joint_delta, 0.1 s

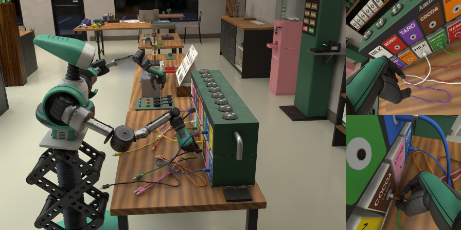R joints 68 16 -63 74 19 -98 147, 658 -115 59, 53 19 -82, 1 -98 -22, 5, tips 18 32 125, 16 58 125, 7 45 62, -10 43 56, -22 42 50. L joints 94 85 -65 123 73 -82 48, 470 332 261, 1 -1 -100, -98 -17 -1, 13, tips 15 -27 124, 15 -67 125, 7 -43 74, -10 -41 66, -21 -39 60. Torso joints 228. Base. Camera 480 -1735 875, 3 93 -36, 100 -4 -2

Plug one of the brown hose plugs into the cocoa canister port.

R500500500500500500501495t501513497i502486495m500500500r500500500l501499500 Lt500500500i500500500m500500500r500500500l500500500 B500500500
